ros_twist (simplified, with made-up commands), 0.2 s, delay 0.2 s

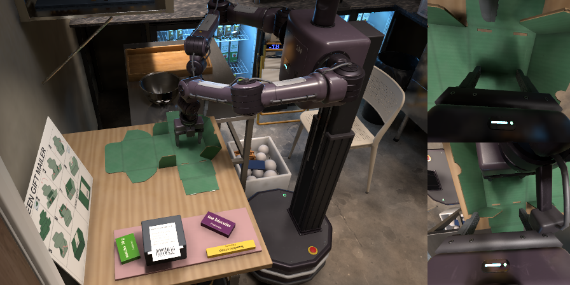R 465 -150 93, 11 11 -99, 99 1 11, 91. L 500 -64 16, 0 -15 -99, -100 -1 0, 80. Base. Camera 679 1021 955, -19 -73 -65, -97 23 3

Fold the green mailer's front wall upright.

right_twist: {linear: {x: 0.086, y: 0.004, z: -0.016}, angular: {x: 0.00, y: 0.00, z: 0.00}}
right_gripper: {position: 0.090}
left_twist: {linear: {x: 0.000, y: 0.000, z: 0.000}, angular: {x: 0.00, y: 0.00, z: 0.00}}
left_gripper: {position: 0.080}
cmd_vel: {linear: {x: 0.000, y: 0.000}, angular: {z: 0.00}}
